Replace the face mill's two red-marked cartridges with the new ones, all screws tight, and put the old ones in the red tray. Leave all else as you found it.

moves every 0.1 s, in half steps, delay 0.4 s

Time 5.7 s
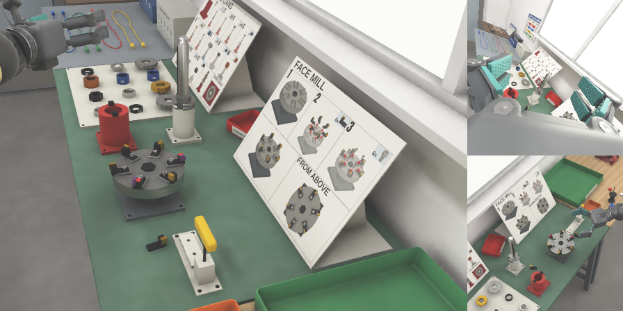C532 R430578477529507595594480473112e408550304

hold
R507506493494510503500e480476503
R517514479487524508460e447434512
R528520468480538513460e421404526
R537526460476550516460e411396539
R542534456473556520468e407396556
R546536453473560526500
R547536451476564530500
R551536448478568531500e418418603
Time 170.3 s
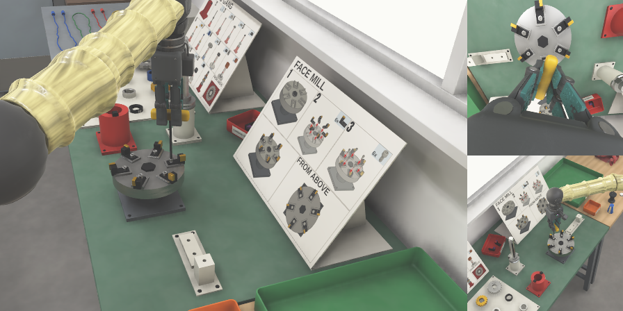C532 R473624477501600501532499595017e437575363

R498502500500602500500
R498502500500600500500
R498502502500600502500
R498502502500604502500
R498502502500606500500
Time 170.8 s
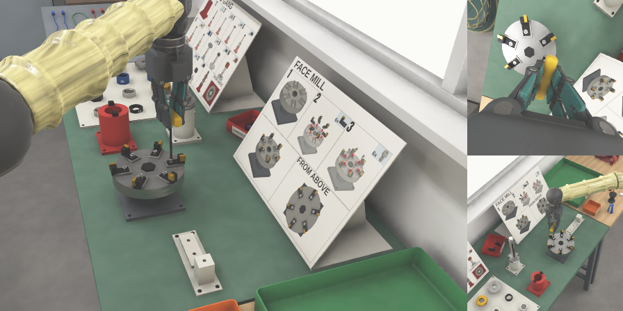C532 R473624477501600500596499526017e434567364

R498502500500606500500
R500502500500606500500
R500502500500604500500
R500502500500596500500
R500502500500592500500e489482508
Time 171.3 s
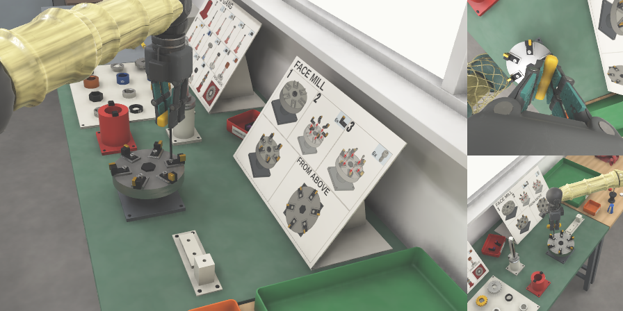C532 R473624477501600500574500433017e429559366

R500502500500596500500
R500502500500604500500
R498502500498608500500
R498502500498606500500
R498502500498606500500
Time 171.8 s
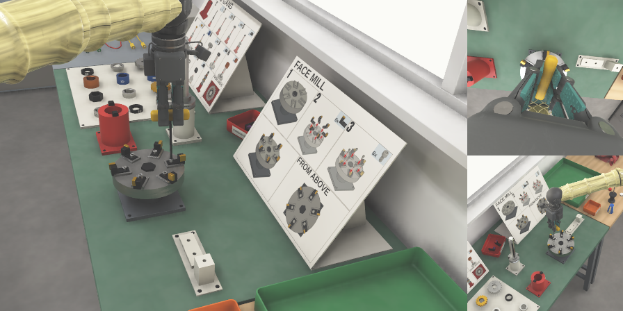C532 R473624477500600501489501401017e425552368

R498502500498608500500
R498502500498606500500
R498502500498598500500
R498496500498554500500
R498492502498504500500
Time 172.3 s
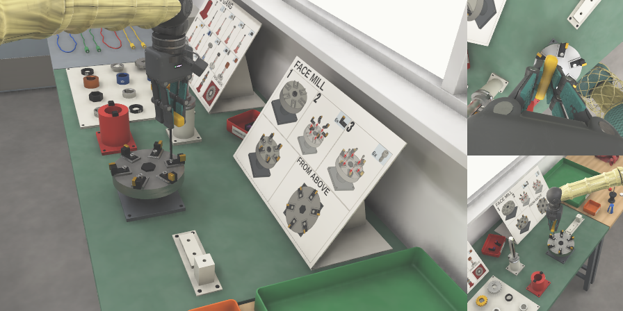C532 R473624477500600501409500459017e417542373

R498488502498472500500
R498490500500454502500
R500496500500428502500
R502500500500402500500
R500500500500392500500
